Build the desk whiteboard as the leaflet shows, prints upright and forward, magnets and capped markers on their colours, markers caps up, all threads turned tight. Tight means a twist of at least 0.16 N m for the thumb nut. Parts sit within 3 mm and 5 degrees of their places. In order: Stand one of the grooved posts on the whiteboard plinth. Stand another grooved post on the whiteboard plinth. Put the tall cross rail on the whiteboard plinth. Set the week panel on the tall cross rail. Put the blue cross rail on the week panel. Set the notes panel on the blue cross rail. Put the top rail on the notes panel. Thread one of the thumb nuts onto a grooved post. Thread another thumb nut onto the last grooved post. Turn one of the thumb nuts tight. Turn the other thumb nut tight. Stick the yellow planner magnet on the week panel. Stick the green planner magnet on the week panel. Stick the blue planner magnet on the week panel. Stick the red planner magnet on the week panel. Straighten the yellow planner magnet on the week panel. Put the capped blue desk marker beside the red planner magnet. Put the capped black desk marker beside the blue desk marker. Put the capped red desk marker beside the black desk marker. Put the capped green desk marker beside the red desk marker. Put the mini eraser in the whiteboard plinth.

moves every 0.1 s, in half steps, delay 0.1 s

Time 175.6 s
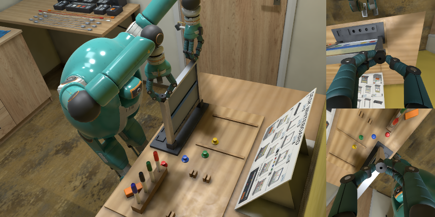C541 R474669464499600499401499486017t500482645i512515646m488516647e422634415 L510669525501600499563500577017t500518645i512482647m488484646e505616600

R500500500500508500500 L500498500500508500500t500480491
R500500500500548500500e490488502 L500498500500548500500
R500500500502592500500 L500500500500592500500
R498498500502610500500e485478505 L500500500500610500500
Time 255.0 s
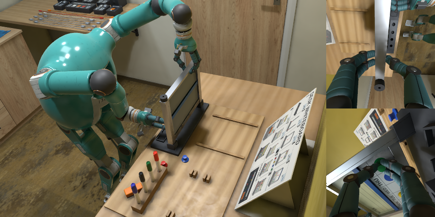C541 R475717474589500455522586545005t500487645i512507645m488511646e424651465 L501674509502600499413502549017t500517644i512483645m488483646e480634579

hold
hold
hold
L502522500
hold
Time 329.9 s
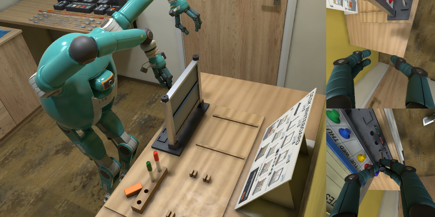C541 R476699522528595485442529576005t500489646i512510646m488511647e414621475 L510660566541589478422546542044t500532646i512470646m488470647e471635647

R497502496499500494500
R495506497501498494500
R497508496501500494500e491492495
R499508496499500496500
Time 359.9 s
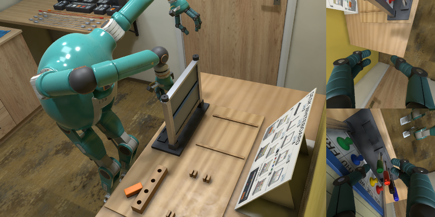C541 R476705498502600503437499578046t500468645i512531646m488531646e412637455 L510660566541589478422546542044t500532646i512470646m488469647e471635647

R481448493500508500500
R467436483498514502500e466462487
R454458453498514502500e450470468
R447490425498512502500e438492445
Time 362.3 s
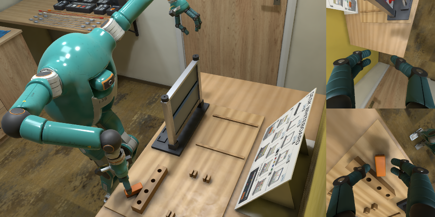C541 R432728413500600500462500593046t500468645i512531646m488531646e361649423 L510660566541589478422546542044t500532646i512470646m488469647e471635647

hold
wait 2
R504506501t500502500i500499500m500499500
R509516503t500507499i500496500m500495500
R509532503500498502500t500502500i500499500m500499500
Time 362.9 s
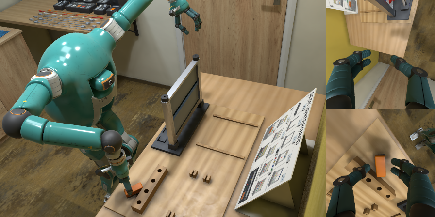C541 R433730414499600500462500593043t500470645i512530646m488530646e362650423 L510660566541589478422546542044t500532646i512470646m488469647e471635647

R506540501t500507498i500494499m500494499e520506501
R504534499t500498500i500500501m500501500e512508500
R502522500t500498501e506508499
Ri500502501
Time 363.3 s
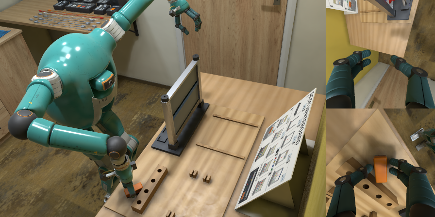C541 R434737414498600500461499592040t500472645i512528647m488528646e366652423 L511660566541589478422546542044t500532646i512470646m488470647e471636647

hold
hold
hold
Rt500505500i500495500m500496501
Ri500494500
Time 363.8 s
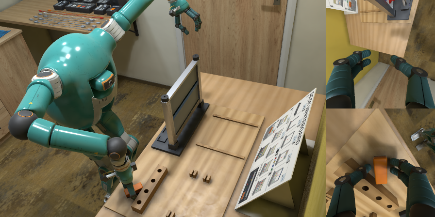C541 R434737414499600500461499592041t500471646i512528647m488529647e366652423 L510660566541589478422546542044t500532646i512470646m488469647e471635647

Rt500506500i500494500m500495500
Rt500506500i500494500m500494500
Rt500506500i500494500m500494500
Rt500506500i500494500m500494500
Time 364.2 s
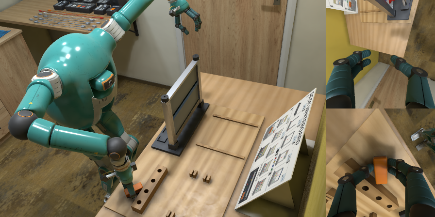C541 R434737414499600500461499592028t500477646i512522647m488523647e366652423 L510660566541589478422546542044t500532646i512470646m488469647e471635647

Rt500502499i500498499m500499499
R500502500t500506497i500495498m500495498
Rt500512496i500491497m500492497
Rt500515495i500488496m500489497
Rt500514495
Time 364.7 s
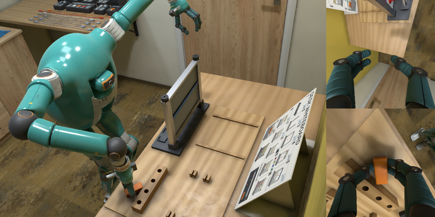C541 R434737414499600500461499592025t500479645i512521647m488521647e366652423 L510660566541589478422546542044t500532646i512470646m488469647e471635647

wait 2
R500496500
R498490502
R485488508
R472492515
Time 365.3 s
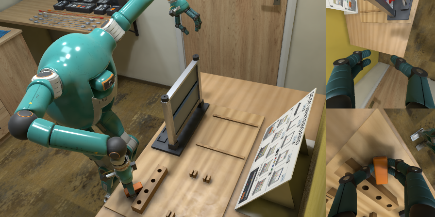C541 R434736414499600500461499592025t500479645i512521647m488521647e364651423 L511660566541589478422546542044t500532646i512470646m488469647e471635647

R470500517
R476508514
R487510508
R496508503
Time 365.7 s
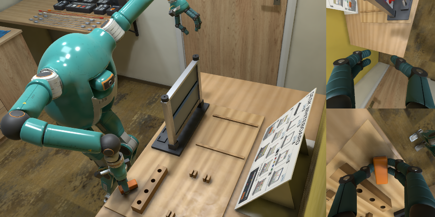C541 R428737418499600500461499592025t500479645i512521647m488521647e359651423 L510660566541589478422546542044t500532646i512470646m488469647e471635647

hold
hold
hold
Rt500507498i500494498m500495498
Rt500500499i500499500m500499500
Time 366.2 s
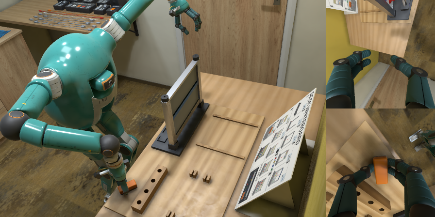C541 R428737418499600500461499592025t500479645i512521647m488521647e359651423 L510660566541589478422546542044t500532646i512470646m488469647e471635647

Rt500498500i500502500m500502500
Rt500498500i500503500m500503500
Rt500497500i500504500m500504500
Rt500492500i500507500m500507500
Rt500485500i500515500m500515500
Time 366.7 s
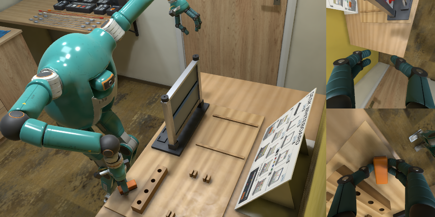C541 R428737418499600500461499592032t500475645i512525647m488525647e359651423 L510660566541589478422546542044t500532646i512470646m488469647e471635647

Rt500478500i500521500m500521500
Rt500477500i500523500m500522500
Rt500484500
hold
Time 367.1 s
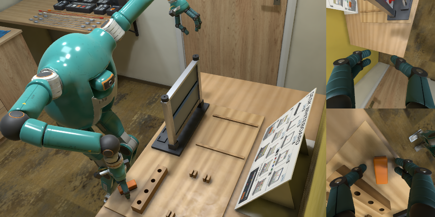C541 R428737418499600500461499592078t500452646i512547648m488547647e359651423 L510660566541589478422546542044t500532646i512470646m488469647e471635647

Ri500503499
hold
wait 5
R500492500
R500480498
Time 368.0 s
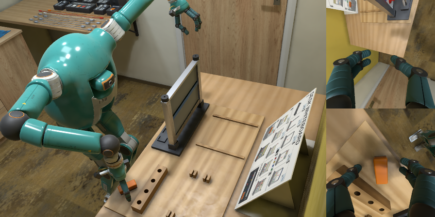C541 R428737418499600500461499592088t500447646i512552647m488551647e359651423 L510660566541589478422546542044t500532646i512470646m488469647e471635647

R500460502500508498500
R499438506500522498500
R498428512498538498500e481472507
R499434516495550497500e485470508
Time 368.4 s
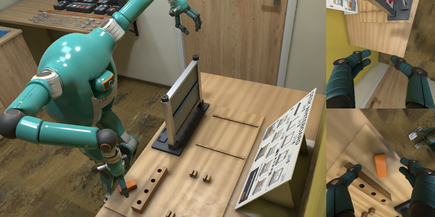C541 R428726418500600500472500596088t500447646i512552647m488551647e355647424 L510660566541589478422546542044t500532646i512470646m488469647e471635647

R497450517495558497500
R494468513497560496500
R495482509497558494500
R495492507497558494500
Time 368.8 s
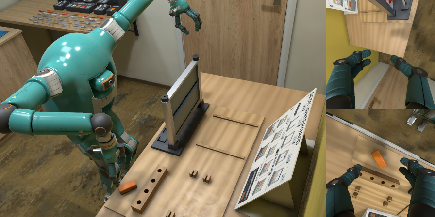C541 R427717422502600496516503599088t500447646i512552647m488551647e352644425 L511660566541589478422546542044t500532646i512470646m488469647e471635647

R501494504497558494500
R507490503499558494500
R512488500499558492500
R516488497497558492500e509486505
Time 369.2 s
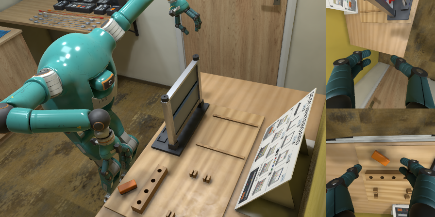C541 R427715422504600493557503582088t500447646i512552647m488551647e351644425 L510660566541589478422546542044t500532646i512470646m488469647e471635647

R514496498497558492500
R508512497498558490500
R501536494499550492500
R498558490499534494500
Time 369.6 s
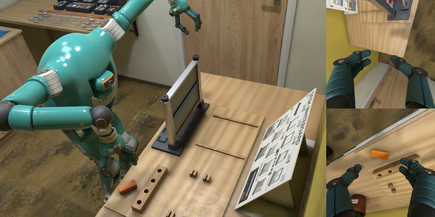C541 R430716422506599489586500550088t500447646i512552647m488551647e353643425 L511660566541589478422546542044t500532646i512470646m488469647e471635647

R501558494499518496500
R501540496
R502522498500502500500
hold
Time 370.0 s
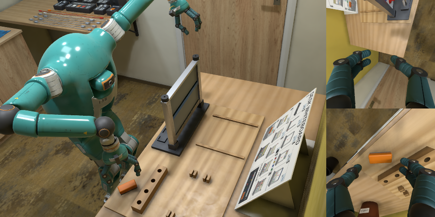C541 R430726420506599488592499539088t500447646i512552647m488551647e355646424 L511660566541589478422546542044t500532646i512470646m488469647e471635647

hold
hold
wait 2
R500508500t500504500i500499500m500499500
R500518498500498500500t500509500i500495500m500496500
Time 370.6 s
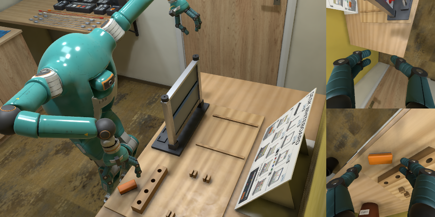C541 R430727420506599488592499539087t500448646i512552647m488551647e355646424 L510660566541589478422546542044t500532646i512470646m488469647e471635647

R499534496502498502500t500504500i500498500m500499500
R501542496502498502500t500506500i500495500m500496500
R501536496t500496500i500499500m500501500
R502524498500498500500t500501500i500496500m500496500
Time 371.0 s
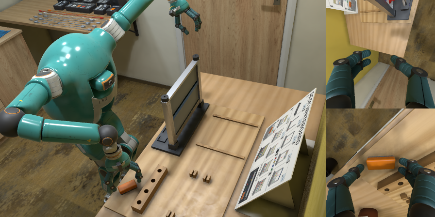C541 R430735419506599489592499540078t500454646i512548647m488548647e358649423 L511660566541589478422546542044t500532646i512470646m488469647e471635647

Rt500496500i500501500m500501500
R498502500
hold
R500500500
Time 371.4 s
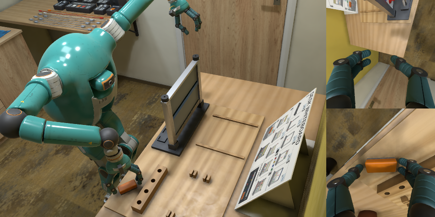C541 R430737419506599489591499541081t500450646i512548647m488549647e358649423 L510660566541589478422546542044t500532646i512470646m488469647e471635647

Rt500505500i500496500m500496500
Ri500495500
Ri500495500m500496500
Ri500495500m500496500
Ri500495500m500496500
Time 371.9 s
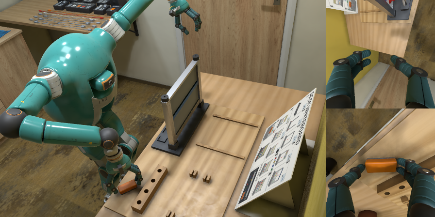C541 R430737419506599489591499541072t500455646i512543647m488545647e358649423 L510660566541589478422546542044t500532646i512470646m488469647e471635647

Rt500502500i500495500m500495500
Ri500495500m500495500
Rt500499500i500499500m500495500
Rm500495500
Rt500502500i500498500m500499500
Rt500509499i500494499m500496499
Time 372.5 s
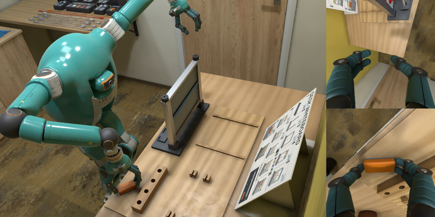C541 R430737419506599489591499541067t500455646i512539647m488539647e358649423 L510660566541589478422546542044t500532646i512470646m488469647e471635647

Rt500514499i500490499m500493499
Rt500515499i500490499m500491499
Rt500515499i500488499m500489499
Rt500515498
Rt500514498
hold
R500498500
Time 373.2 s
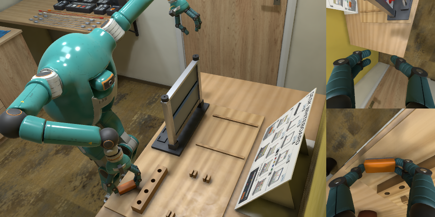C541 R430737419506599489591499541065t500457646i512539647m488539647e358649423 L510660566541589478422546542044t500532646i512470646m488469647e471635647

R500488500
R500472502e492486503
R502448512499494496500e487478506
R508432527499484494500
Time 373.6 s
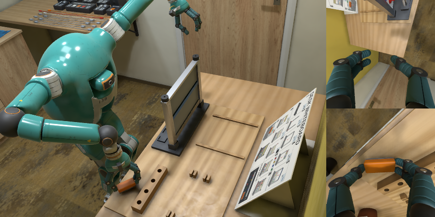C541 R430730420507599489591498542065t500457646i512539647m488539647e356646424 L511659566541589478422546542044t500532646i512470646m488469647e471635647

R520444551498474490500
R536462573496470487500
R550482583496472488500
R556492582496474490500e552488508
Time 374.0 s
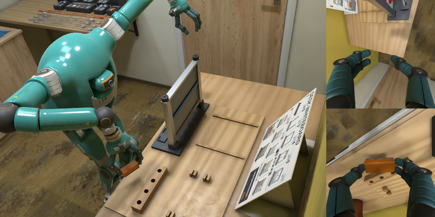C541 R438721434518598489580493560065t500457646i512539647m488539647e357644425 L510660566541589478422546542044t500532646i512470646m488469647e471635647

R554496584498478490500e554488509
R551496587498480490500e559490513
R545496588497482492500
R539496591497484492500
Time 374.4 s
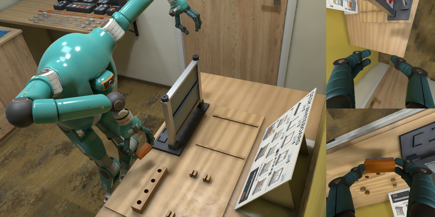C541 R449720453525596490569490572065t500457646i512539647m488539647e371641428 L510660566541589478422546542044t500532646i512470646m488469647e471635647

R539496593496484490500
R537498593494482491500e567488528
R543506588494476489500e573492535
R548514581492474487500
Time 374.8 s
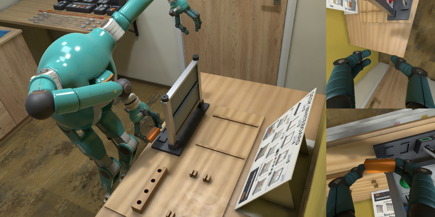C541 R459720474534593490556488582065t500457646i512539647m488539647e386639434 L510659566541589478422546542044t500532646i512470646m488469647e471635647

R540532558494478489500
R532536533496484488500
R518532511496492490500
R509520503
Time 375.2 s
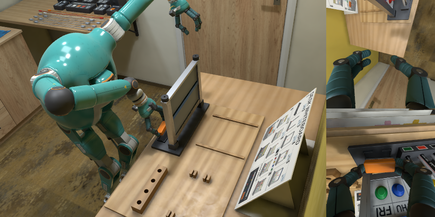C541 R466727482542590490545489588065t500457646i512539647m488539647e396644437 L511660566541589478422546542044t500532646i512470646m488469647e471635647

hold
R502502498
hold
hold
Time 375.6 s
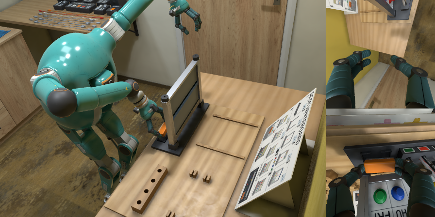C541 R467728482543590490545488589065t500457646i512539647m488539647e396645437 L510660566541589478422546542044t500532646i512470646m488469647e471635647

hold
R498502500500500498500
R496504499499500496500
R493506497499500496500
R494508499
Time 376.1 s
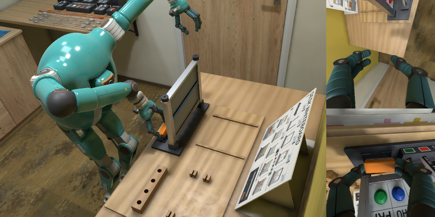C541 R466729482544589490545488589065t500457646i512539647m488539647e395645436 L510660566541589478422546542044t500532646i512470646m488469647e471635647

R496510499500500498500
R498510498
R498508498499500504500
R498506498500502512500
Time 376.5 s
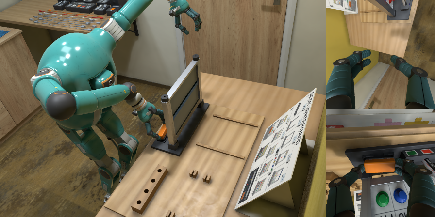C541 R465731481545589490545488589065t500457646i512539647m488539647e396646436 L510660566541589478422546542044t500532646i512470646m488469647e471635647

R502504498503502518500
R506504497504502522500
R506504497504502524500
R506506499504502524500
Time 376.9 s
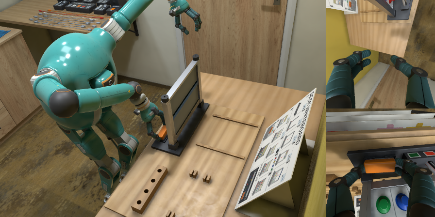C541 R465732481532594491547492588065t500457645i512539647m488539647e399646439 L510660566541589478422546542044t500532646i512470646m488469647e471635647

R506506499502500522500
R506506499502500522500
R504504499503500516500
hold
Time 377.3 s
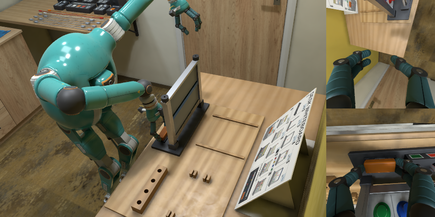C541 R466733481516599493549499587065t500457645i512539647m488539647e404647442 L511660566541589478422546542044t500532646i512470646m488469647e471635647

R500500498500500502500
hold
hold
hold
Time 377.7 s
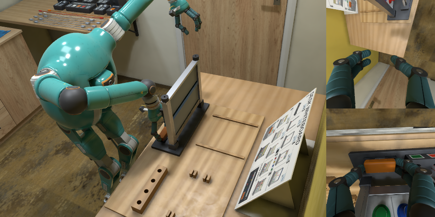C541 R466733481514599494549499587066t500457645i512540647m488540647e404647442 L510660566541589478422546542044t500532646i512470646m488469647e471635647

Rt500507499i500493499m500494499
Rt500499500i500499500m500499500
Rt500498500i500502500m500501500
R500500500t500497500i500503500m500503500
Rt500497500i500504500m500504500e501490504
Rt500495500i500506500m500507500
Rt500497500m500505500
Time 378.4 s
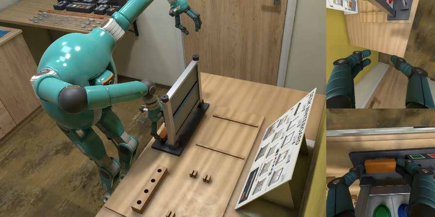C541 R466733481514599494549499587074t500453645i512544647m488544647e404646442 L510660566541589478422546542044t500532646i512470646m488469647e471635647

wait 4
R500500500
Ri500502500
hold
R498494500
R496486503
R491468506
